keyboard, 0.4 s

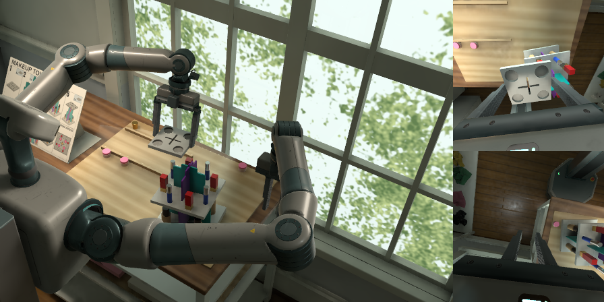R 188 1094 1059, -4 99 -9, -87 1 50, 36. L -122 1059 1327, -10 97 -21, 92 1 -39, 120. Base. Camera 1372, 3 64 77, 100 -5 0

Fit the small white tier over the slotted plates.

L> d39 r7 s60 q1 x6
